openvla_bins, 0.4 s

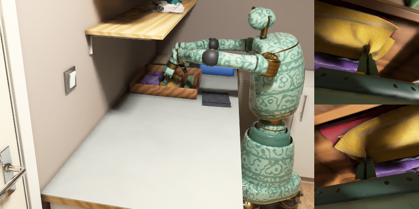R 71 -187 2247, -38 82 43, -20 38 -90, 3. L 42 -126 2103, -38 82 42, -19 38 -91, 4. Base. Camera 740, 3 -92 -39

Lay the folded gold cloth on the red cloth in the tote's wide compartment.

128 130 128 128 128 128 8 128 130 129 128 128 128 9 128 128 128
